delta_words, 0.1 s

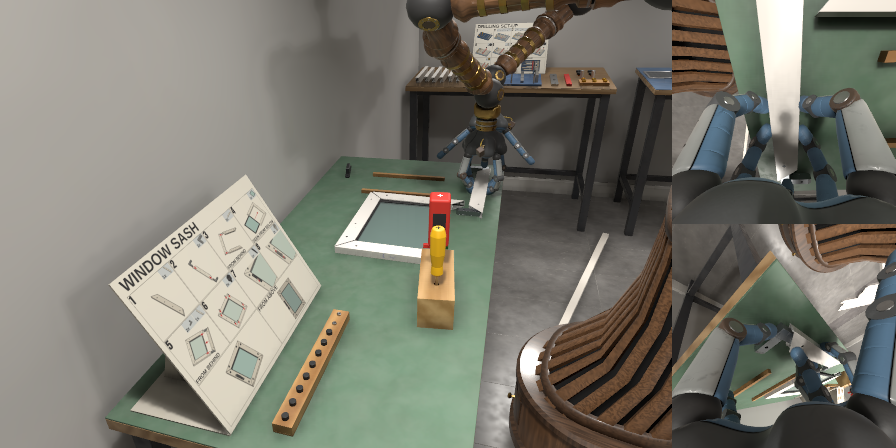R 455 621 1576, -15 89 -44, -23 -46 -86, 36, tips 0 -27 179, 145 0 159, 0 28 179, -146 0 158. L 407 637 1427, -1 100 -3, -91 -2 -41, 48, tips 0 36 178, 34 -3 177, 4 -32 176, -35 4 176. Base. Camera 653, -3 46 89, 100 6 0

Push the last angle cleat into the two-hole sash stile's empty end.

R left 3 down 1 near 14 tipnear 1 close 1t500500500i502500498m500500500r500500500 L down 1 near 1 tipaway 0 close 15t501487494i482515492m488516493r515487494 B500500500
